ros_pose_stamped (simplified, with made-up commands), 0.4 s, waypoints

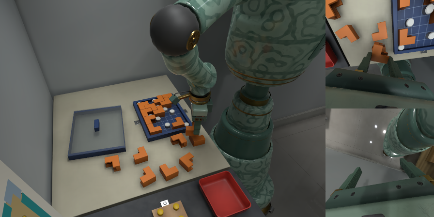R 130 -282 784, -26 4 -96, 3 100 3, 110. L 84 350 830, 0 -1 -100, 59 -81 0, 45. Base. Camera -202 898 1410, 48 -60 -64, -78 -63 0
right_pose: {position: {x: 0.1305, y: -0.2822, z: 0.7844}, orientation: {x: -0.012, y: -0.991, z: -0.017, w: 0.133}}
right_gripper: {position: 0.1100}
left_pose: {position: {x: 0.0844, y: 0.3502, z: 0.8299}, orientation: {x: 0.951, y: 0.310, z: -0.003, w: 0.003}}
left_gripper: {position: 0.0454}
base: {forward: 0.0000, left: 0.0000, turn_left: 0.000}

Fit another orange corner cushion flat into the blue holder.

right_pose: {position: {x: 0.1305, y: -0.2823, z: 0.7843}, orientation: {x: -0.012, y: -0.991, z: -0.017, w: 0.133}}
left_pose: {position: {x: 0.1010, y: 0.3418, z: 0.8311}, orientation: {x: 1.000, y: 0.003, z: 0.000, w: 0.004}}
left_gripper: {position: 0.0435}
